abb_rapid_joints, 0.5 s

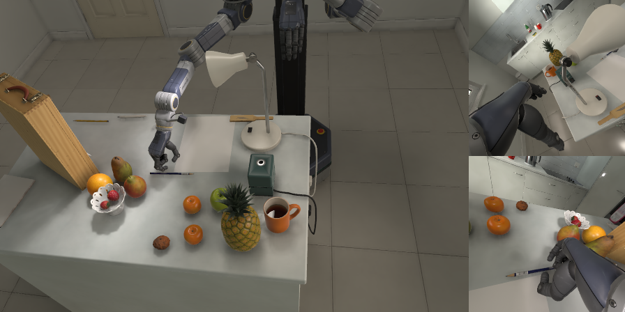R joints 29 82 -67 23 62 -50 30, 771 -391 941, 16 23 -96, 85 -52 2, 14, tips 17 26 107, 17 67 108, 6 43 74, -10 40 66, -22 39 60. L joints 10 113 -53 75 67 -116 57, 494 22 1257, 0 0 -100, -100 0 0, 96, tips 15 12 123, 21 -106 124, 4 -106 125, -13 -107 122, -28 -104 102. Torso joints 552. Camera 1545 95 1955, -62 -19 -76, -15 98 -13
T_ROB_R: MoveAbsJ [29.1,81.6,-66.8,23.3,62.5,-50.0,30.3], vmax, fine, tool0;
T_ROB_R: g_MoveTo 14.0;
T_ROB_R: Set_thumb [16.9,26.4,106.5];
T_ROB_R: Set_index [17.2,67.2,107.7];
T_ROB_R: Set_middle [6.2,43.5,73.8];
T_ROB_R: Set_ring [-10.0,40.3,66.2];
T_ROB_R: Set_little [-21.6,39.3,59.6];
T_ROB_L: MoveAbsJ [9.5,113.0,-52.7,75.4,66.7,-115.6,57.2], vmax, fine, tool0;
T_ROB_L: g_MoveTo 96.0;
T_ROB_L: Set_thumb [15.0,12.0,123.1];
T_ROB_L: Set_index [21.1,-105.6,124.2];
T_ROB_L: Set_middle [4.0,-106.2,125.3];
T_ROB_L: Set_ring [-12.6,-106.9,121.5];
T_ROB_L: Set_little [-28.2,-104.4,102.2];
Set_torso [552.4];

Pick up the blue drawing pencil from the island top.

T_ROB_R: MoveAbsJ [26.5,79.4,-67.3,19.4,60.0,-44.0,32.4], vmax, fine, tool0;
T_ROB_R: g_MoveTo 14.5;
T_ROB_R: Set_thumb [16.9,25.9,106.7];
T_ROB_R: Set_index [17.2,68.0,107.7];
T_ROB_R: Set_middle [6.2,43.5,73.9];
T_ROB_R: Set_ring [-10.1,40.3,66.4];
T_ROB_R: Set_little [-21.3,39.4,59.8];
